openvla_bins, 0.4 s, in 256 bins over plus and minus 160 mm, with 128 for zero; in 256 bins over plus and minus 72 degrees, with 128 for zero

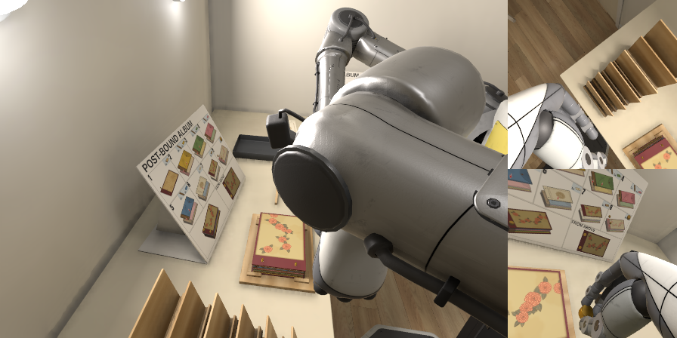R 130 76 852, -3 85 53, -70 -39 59, 8, tips 16 37 134, 26 65 136, 6 58 135, -11 47 60. L 89 102 393, 7 16 98, 11 -98 16, 10, tips 15 -31 134, 17 -69 135, 7 -47 80, -11 -43 71. Base. Camera 1411, 4 -86 -52

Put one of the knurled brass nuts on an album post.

117 168 67 129 110 117 0 127 127 128 128 128 128 129 129 128 128 128 128 128 128 128 128 128 128 26 128 128 128 128 128 128 128 128 128 128 128 128 128 128 128
